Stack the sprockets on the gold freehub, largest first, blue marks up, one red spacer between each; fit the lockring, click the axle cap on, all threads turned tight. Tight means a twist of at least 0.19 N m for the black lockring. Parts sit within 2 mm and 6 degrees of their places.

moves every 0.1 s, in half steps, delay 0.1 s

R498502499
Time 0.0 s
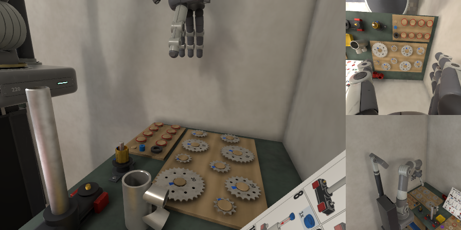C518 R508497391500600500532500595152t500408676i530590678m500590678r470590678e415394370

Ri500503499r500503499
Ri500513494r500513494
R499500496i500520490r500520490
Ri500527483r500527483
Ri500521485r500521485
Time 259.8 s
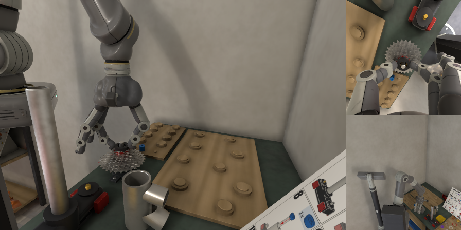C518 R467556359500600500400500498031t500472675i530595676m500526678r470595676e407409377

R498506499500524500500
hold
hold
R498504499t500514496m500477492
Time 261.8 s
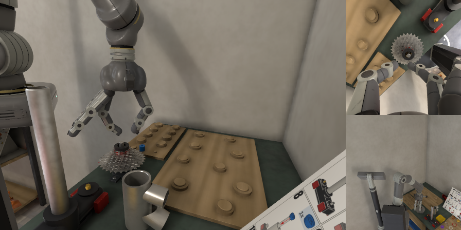C518 R469548365500600500407500464024t500474676i530624658m500522677r470623658e400408377

R505504516501466498500r500501499
R503506515501466498500
R501506514500466500500
R504506514500466500500
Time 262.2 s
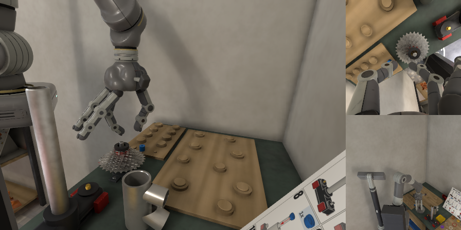C518 R471549369500600500420500440028t500473676i530624657m500524678r470625657e401408378

R504506514500464500500
R502508513500464500500
R502508513500466500500
R502508513500466500500
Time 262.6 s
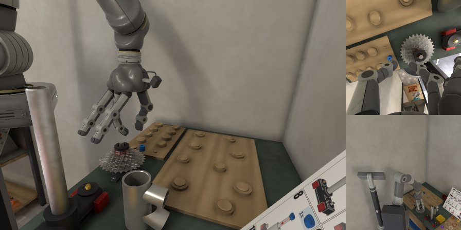C518 R472550372500600500439499421028t500473676i530624657m500524678r470625657e403408378

R502510513501464498500
R502510513503466499500
R502510513502466501500
R502510513500466500500
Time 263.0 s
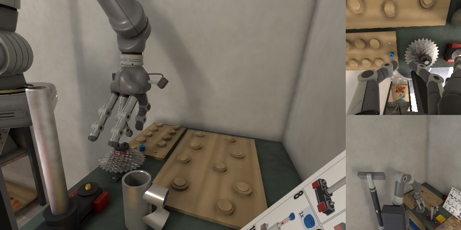C518 R473552375500600500462500407028t500473676i530624657m500524678r470625657e405409379

R503512511500466500500
R503512511500464500500
R503512511501464498500
R502510513501466498500
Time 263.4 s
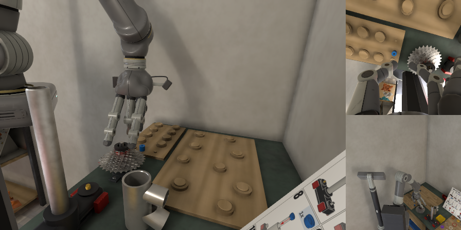C518 R474555378499600500490500401028t500473676i530624657m500524678r470625657e408410379

R501510512500466500500
R503512511500466500500
R503512511500466500500
R503512511500464500500
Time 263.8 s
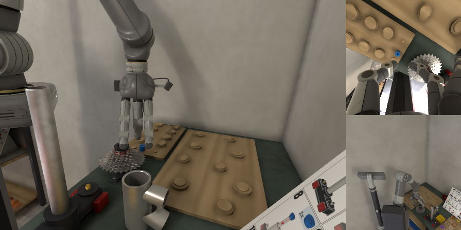C518 R475557381500600500516500401028t500473676i530624657m500524678r470625657e410411379

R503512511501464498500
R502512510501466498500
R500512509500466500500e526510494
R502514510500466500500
